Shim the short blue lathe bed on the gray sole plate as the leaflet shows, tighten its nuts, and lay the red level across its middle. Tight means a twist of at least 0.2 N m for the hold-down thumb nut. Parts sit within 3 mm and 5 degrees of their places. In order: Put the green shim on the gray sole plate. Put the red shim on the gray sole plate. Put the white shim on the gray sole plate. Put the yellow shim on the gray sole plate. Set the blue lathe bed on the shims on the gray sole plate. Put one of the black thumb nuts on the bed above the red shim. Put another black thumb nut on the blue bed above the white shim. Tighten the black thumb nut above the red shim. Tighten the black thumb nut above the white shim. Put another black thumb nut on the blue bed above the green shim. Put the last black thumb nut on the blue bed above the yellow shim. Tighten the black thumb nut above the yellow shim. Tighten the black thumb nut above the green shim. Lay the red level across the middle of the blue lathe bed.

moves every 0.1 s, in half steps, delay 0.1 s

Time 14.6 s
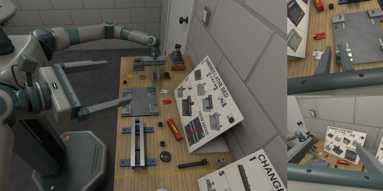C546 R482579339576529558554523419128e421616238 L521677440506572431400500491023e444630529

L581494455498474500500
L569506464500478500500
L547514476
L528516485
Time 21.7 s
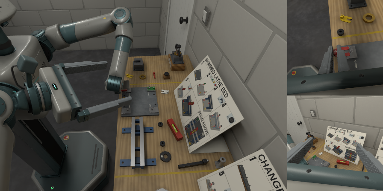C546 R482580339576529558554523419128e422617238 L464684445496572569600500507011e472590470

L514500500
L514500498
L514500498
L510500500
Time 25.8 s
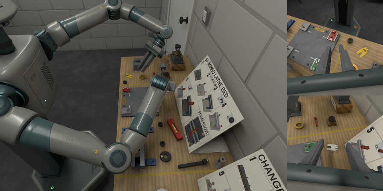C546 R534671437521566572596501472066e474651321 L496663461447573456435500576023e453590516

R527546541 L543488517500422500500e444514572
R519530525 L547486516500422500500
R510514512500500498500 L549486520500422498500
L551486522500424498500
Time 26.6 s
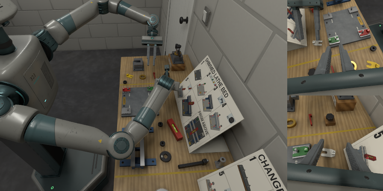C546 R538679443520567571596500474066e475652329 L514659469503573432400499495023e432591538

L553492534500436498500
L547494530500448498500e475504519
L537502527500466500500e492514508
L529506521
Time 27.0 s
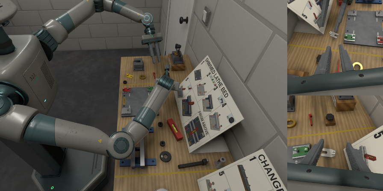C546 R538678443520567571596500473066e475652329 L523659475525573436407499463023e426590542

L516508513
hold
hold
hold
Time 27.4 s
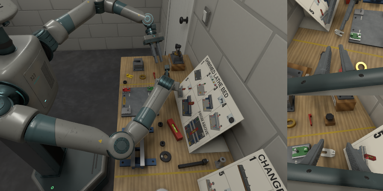C546 R538679443520567571596500473066e475652329 L525660477526573437408499461023e427592542

hold
hold
L498496496
R496496496 L498496494
hold
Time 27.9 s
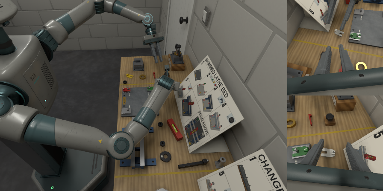C546 R538678443520567571596500473066e475652328 L525660477526573437408499461023e427591542

hold
R498496498
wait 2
R498512498500500500468
R498528498
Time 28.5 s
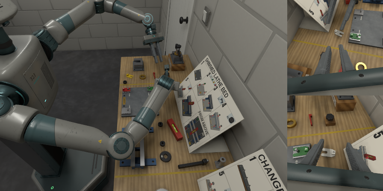C546 R538678443520567571596500473052e475652328 L525660477526573437408499461023e427591542

R498546498
R500548498
R498542496500498500500
R498530496
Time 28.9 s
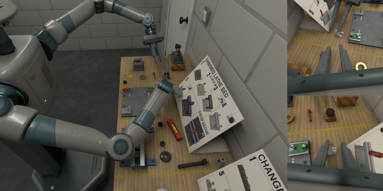C546 R538686443519567571596500474034e473656329 L525660477526573437408499461023e427591542

R498516498
hold
hold
hold
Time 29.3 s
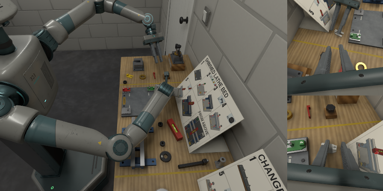C546 R538689443519567572597500474034e473657329 L525660477526573437408499461023e427591542

hold
R498498496502500500466
hold
hold
hold
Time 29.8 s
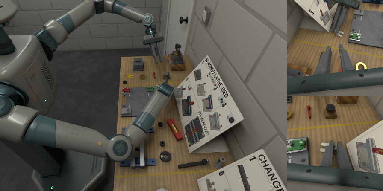C546 R538689443519567572597500474011e473657329 L525660477526573437408499461023e427591542

R498488498
R498472496
R496444492500498500500
R491416482500496500500
R483402461500488500500
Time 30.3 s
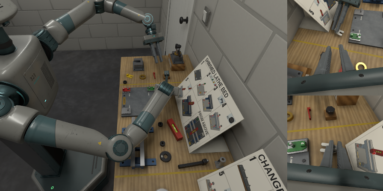C546 R538684442519567572597500475011e474654327 L525660477526573437408499461023e427591542

R472406427500482500500
R460432395500474500500
R452462374500470500500
R452492368500468500500
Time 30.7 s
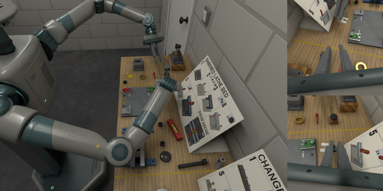C546 R534670430512567573599500485011e474648314 L525660477526573437408499461023e427591542

R452518372500470502500
R458540393500474502500
R469556421500480502500
R478558451
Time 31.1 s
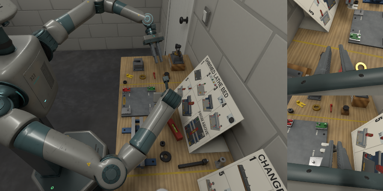C546 R526673410499567574600500501011e469652300 L525660476526573437408499461023e427591542

R489550472500494500500
R494534486
hold
hold
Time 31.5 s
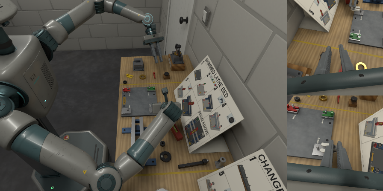C546 R524681405496567574600500505011e466655298 L525660477526573437408499461023e427591542

hold
hold
R494506496
R488514496498498500500
R484516497
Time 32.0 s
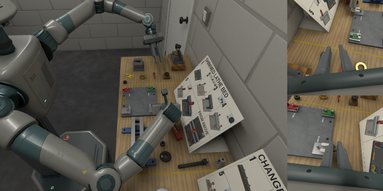C546 R524683405496567574600500505011e466656298 L525660477526573437408499461023e427591542

R482510497
R484504499
R484500501
R484500501
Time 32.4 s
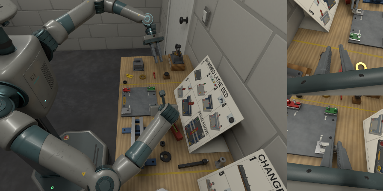C546 R521684405496568573600500506011e465657297 L525660477526573437408499461023e427591542

R482500501
R484498501
R486498498
R490500498
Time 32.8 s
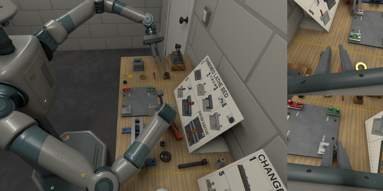C546 R519684405496568573600500506011e464657296 L525660476526573437408499461023e427591542

R494500496
hold
hold
hold
R498500498500500500514
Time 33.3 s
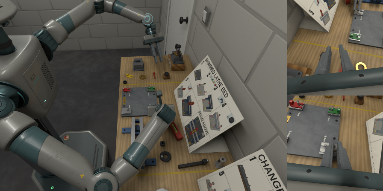C546 R518684405496567574600500506011e464658295 L525660477526573437408499461023e427591542

R498500498500500500512
hold
hold
R498486498
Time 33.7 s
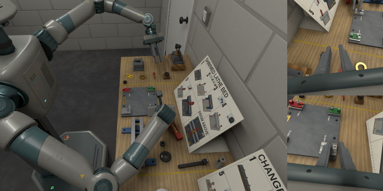C546 R518685405495567574600500506023e464658295 L525660477526573437408499461023e427592542

R498468498
R494438502500502498500
R488408512498506498500
R473390533496510500500
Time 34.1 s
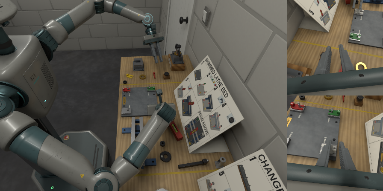C546 R518679405496568574600500505023e465654295 L525660476526573437408499461023e427591542

R456392560492514500500e533450533
R435416584492518500500
R423444603490520500500
R416470611490522500500
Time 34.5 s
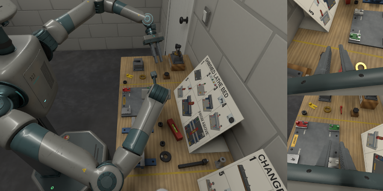C546 R511662416503571570600500496023e471646301 L525660477526573437408499461023e427591542

R412486615490522500500
R412496615490524502500
R412500615488524502500
R412500615488526502500
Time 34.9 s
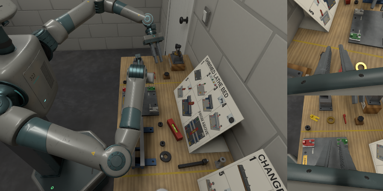C546 R496660436511575565599500483023e477643318 L525660477526573437408499461023e427591542

R410500615488524502500
R410502613490524502500
R410508613490524504500
R414524609490522504500
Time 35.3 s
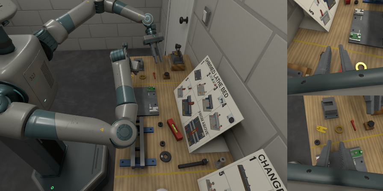C546 R481661456519580557595500469023e479640344 L525660477526573437408499461023e427591542

R419544601492520502500
R437564580494516502500
R458576551496512502500
R479572525498508502500
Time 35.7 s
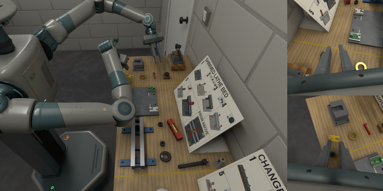C546 R469669473523583550591500458023e474643363 L525660477526573437408499461023e427591542

R490556506
R496534498500502500500
R498516498
hold
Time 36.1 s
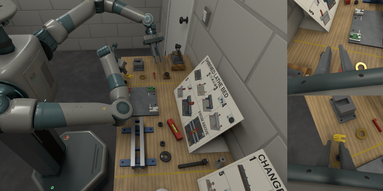C546 R467678475524584549590500455023e472647364 L525660476526573437408499461023e427591542

hold
hold
hold
R504500512500500500511
R513506528
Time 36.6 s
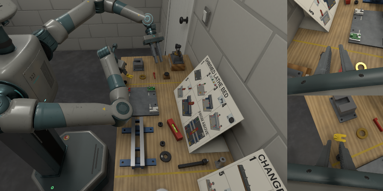C546 R467679475524584549590500455023e472647364 L525660477526573437408499461023e427591542

R522516547
R524526555
R520540545
R513548530
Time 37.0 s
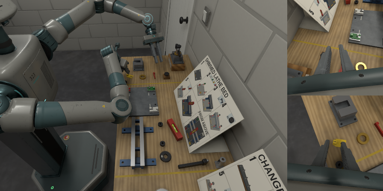C546 R471682483524584548589500455034e470648370 L525660477526573437408499461023e427591542

R506544512
R502532504 L498496496
R500516500
hold
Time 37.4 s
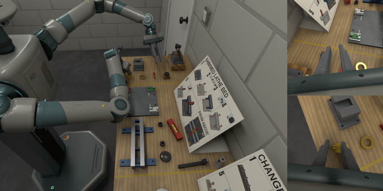C546 R472690486524584549590500455034e469651371 L525660476526573437408499461023e427591542

R498500498
hold
hold
R498498498500498500466
hold
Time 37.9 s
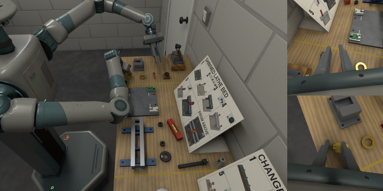C546 R472690486524584549590500456034e469651371 L525660477526573437408499461023e427591542

hold
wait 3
R498488496
R498470492
R497442480
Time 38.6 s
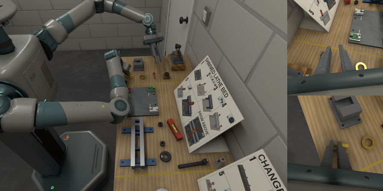C546 R472690486524584549590500456011e469650371 L525660477526573437408499461023e427591542

R497416460500496500500
R494408430500490500500
R489416400500482500500
R488440374500478500500
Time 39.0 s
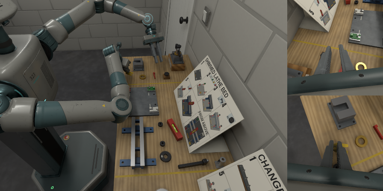C546 R472677478523584550591500459011e474644363 L525660477526573437408499461023e427591542

R485462360500476500500
R485480354498474500500
R483490354498472502500
R485496354498470502500
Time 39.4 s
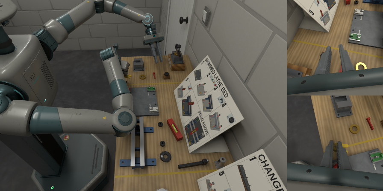C546 R470670455516583553596499472011e478643339 L525660476526573437408499461023e427591542

R485500354498470502500
R485502352498470500500
R483506352498472500500
R483514354500474500500
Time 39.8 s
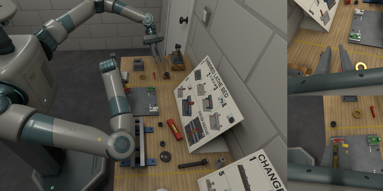C546 R468670431507584554599499489011e475644313 L525660476526573437408499461023e427591542

R483524362500476502500
R488536378500480502500
R489546404498484502500
R492548434498490500500
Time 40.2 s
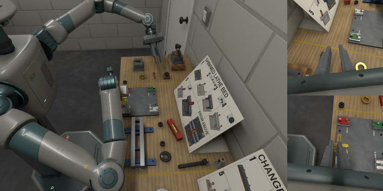C546 R465675408499584555600499502011e466647290 L525660476526573437408499461023e427591542

R495542460
R497530478500498500500
hold
hold
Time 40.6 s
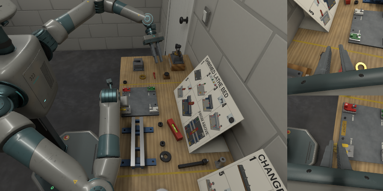C546 R465681402497584554600500506011e461650284 L525660477526573437408499461023e427591542

hold
hold
R504506500
R508514502
R512516504502500500500
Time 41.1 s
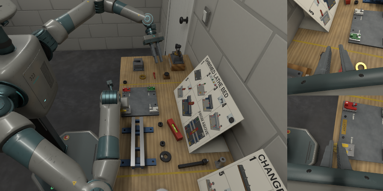C546 R465683402497584554600500506011e461651284 L525660476526573437408499461023e427591542

R514512502
R514504498
R514500496
R514498496
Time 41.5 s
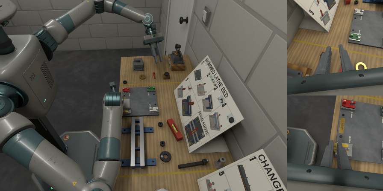C546 R468685402497583555600500506011e461652284 L525660476526573437408499461023e427591542

R514498496
R512500496
R508500498
R506500500
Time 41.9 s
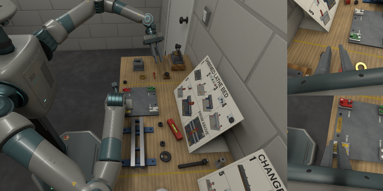C546 R470685402497583555600500506011e460652284 L525660477526573437408499461023e427591542

R502500500
hold
hold
hold
R498498500500500500514 L498498498500500500540
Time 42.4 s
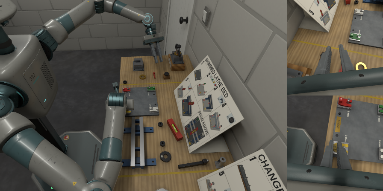C546 R471685402497584555600500506011e461652284 L525660476526573437408499461023e427591542

R498498498500500500512 L498498498500500500540
L498498498500500500540
R500498498 L498496498502500500528
hold
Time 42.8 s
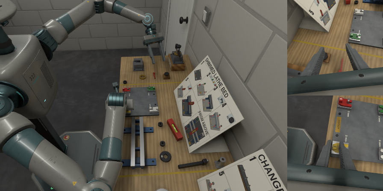C546 R471685402497584555600500506023e461652284 L525660476526573437408499461088e427591542

hold
R498488496 L494498486
R500472492 L489500466500502500500
R507450472 L478502431500504498500
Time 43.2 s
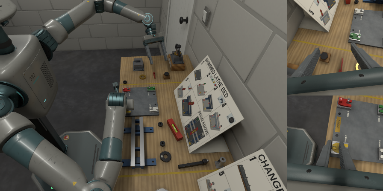C546 R471684402497584555600500506023e461651284 L525660476526573437408499461091e427591542

R518432439502502500500 L468504395498508498500
R529430403504502500500 L459506365498510498500e533482471
R536440375506502500500 L455506349498514500500
R541458357508500502500 L451506342500516500500
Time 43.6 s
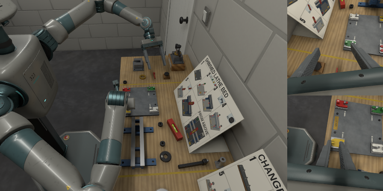C546 R474674391498583556600500505023e456643272 L520661458524572435406500465091e431588538

R543472348508500502500 L451508342500518500500
R545482346508502502500 L449508342498518498500e564478436
R545484348508502500500 L451508344498518498500
R545488350508502500500 L449508344498518500500
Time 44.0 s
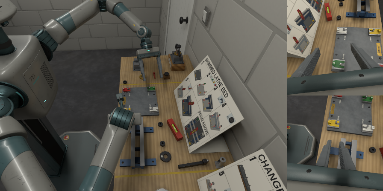C546 R482669365497580560600500504023e439638253 L512663431518572433403500475091e441583528

R545490352508502500500 L449508344498520500500
R541494365 L449510344498520500500
R534500383504502500500 L451510346498518498500e570486394
R525504411 L451510346498516500500e566484386
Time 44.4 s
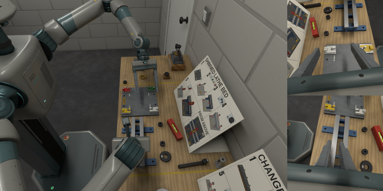C546 R490668341498577564600500503023e427634244 L503665404510572431401500486091e453580512

R516510439 L453510349498514500500e562486380
R509508466 L455512361498512500500e554496386
L462514383498510498500e543498399
L469514411e531500419
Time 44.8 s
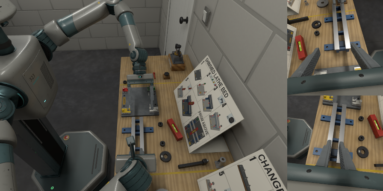C546 R493669330498576565600500503023e423633242 L496667378504572431400500494091e463577491

L478512439498504498500e522502439
R498498502 L487508464e515504461
Le507506482
L496502496
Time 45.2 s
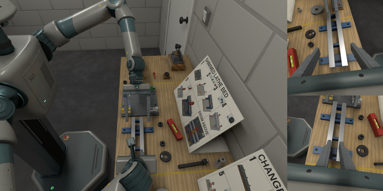C546 R493669330498577564600500503023e423633242 L492669368503571430400501496091e465576483

hold
hold
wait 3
R498498504 L498498506
hold
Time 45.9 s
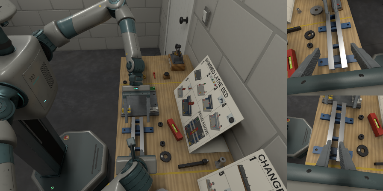C546 R493669330498577564600500503023e423634242 L492670367503571430400501496091e465576483

hold
hold
hold
R498496502500500500540
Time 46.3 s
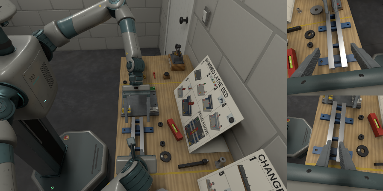C546 R493670330498577564600500503023e424634242 L492670368503571430400501496091e465576483

R498496502500500500540
R498498502500500500540
R498498502500500500529
hold
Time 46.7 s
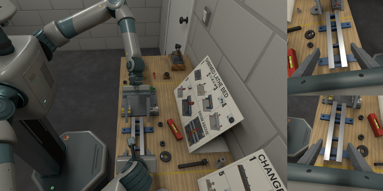C546 R493669330498577564600500503092e424634242 L492670368503571430400501496091e465576483

hold
R496504510 L498504494
R497516526 L497516480498500502500
R495536536 L497536470
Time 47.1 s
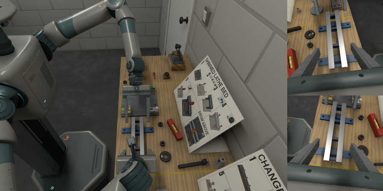C546 R493670331498577564600500503092e424634242 L492670367503571430400500496091e466577482

R497556532 L497556474498502502500
R497564520 L496564486
R496556508 L496556496
R496538504 L496536500
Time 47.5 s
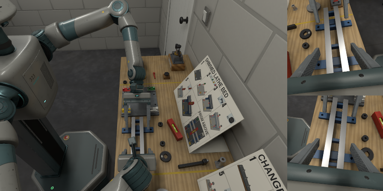C546 R493680335498577564600500503092e425639244 L492681363501571429400499497091e469585478

R498518502
Re502498500
L498500502
hold
